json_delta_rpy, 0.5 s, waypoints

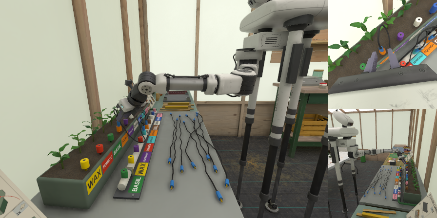R 871 323 182, 59 -38 -71, -53 -85 1, 30. Base. Camera 630 975 413, 9 -96 -28, -100 -8 -2

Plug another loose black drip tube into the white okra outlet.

{"arm": {"position": {"x": -47.4, "y": -59.9, "z": 56.2}, "rotation": {"roll": 6.7, "pitch": 10.1, "yaw": 18.1}}, "base": {"forward": -0.3, "left": 0.2, "turn_left": 0.0}}
